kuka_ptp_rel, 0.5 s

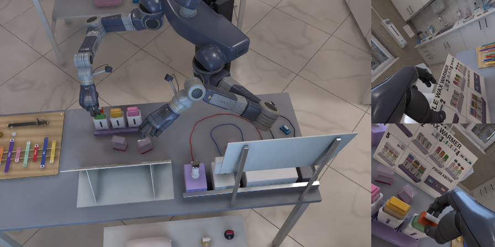R joints 36 74 -75 92 80 -67 -6, 508 -44 166, -3 4 -100, 52 85 2, 20, tips 15 27 124, 25 61 126, 6 62 125, -10 43 56, -22 41 51. L joints 94 92 -52 122 89 -71 37, 423 308 364, 31 -13 -94, -95 -5 -31, 62, tips 15 -8 124, 24 -85 126, 6 -85 125, -10 -40 66, -22 -39 60. Torso joints 560. Base. Camera 740 992 1520, -32 -46 -83, -82 58 -1

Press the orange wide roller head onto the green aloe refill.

R: PTP_REL {A1 0.21, A2 -0.48, A3 -0.29, A4 0.16, A5 -0.37, A6 0.24, A7 -0.13}
R: GRIP(26.0)
R: SET_thumb({thumb_x -3.2, thumb_y -32.5, thumb_z 11.2})
R: SET_index({index_x 3.2, index_y 21.5, index_z 6.8})
R: SET_middle({middle_x 0.9, middle_y 16.3, middle_z 5.9})
L: GRIP(62.0)
